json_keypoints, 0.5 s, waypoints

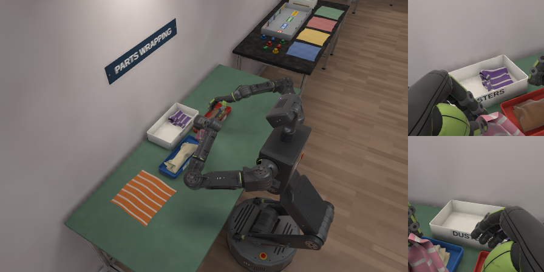R 489 -115 221, 14 64 -76, 98 0 18, 49, tips 15 14 124, 21 79 125, 4 79 125, -13 79 122, -28 81 109. L 494 2 221, 15 -47 -87, -99 0 -17, 0, tips 14 -37 125, 22 -51 126, 4 -52 127, -12 -47 121, -28 -49 109. Base. Camera -160 1021 1407, 37 -58 -73, -85 -53 -1
{"right": {"points": [473.0, -191.8, 311.4, 455.4, -115.0, 214.5, 523.6, -114.8, 227.0], "thumb": [14.9, 14.5, 124.4], "index": [21.2, 78.8, 125.3], "middle": [3.8, 78.9, 125.3], "ring": [-12.6, 79.4, 121.5], "little": [-28.0, 81.3, 109.1]}, "left": {"points": [476.5, 57.4, 325.4, 484.3, 1.6, 218.9, 504.1, 1.5, 222.3], "thumb": [14.1, -36.6, 125.3], "index": [22.4, -51.1, 125.9], "middle": [3.8, -52.3, 126.6], "ring": [-12.4, -47.3, 121.3], "little": [-28.0, -49.0, 108.7]}, "base": [0.0, 0.0, 0.000]}

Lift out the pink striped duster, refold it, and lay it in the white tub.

{"right": {"points": [472.8, -191.2, 311.2, 454.9, -113.7, 214.8, 523.4, -114.1, 226.9], "thumb": [15.0, 14.3, 124.4], "index": [21.2, 79.0, 125.3], "middle": [3.9, 78.9, 125.3], "ring": [-12.6, 79.6, 121.6], "little": [-27.9, 81.5, 109.1]}, "left": {"points": [475.6, 57.0, 324.8, 483.2, 1.2, 218.4, 502.9, 1.1, 221.7], "thumb": [17.2, -58.9, 117.1], "index": [20.0, -38.4, 121.3], "middle": [4.4, -45.5, 123.5], "ring": [-12.4, -47.1, 121.2], "little": [-27.9, -49.5, 109.2]}, "base": [0.0, 0.1, 0.000]}
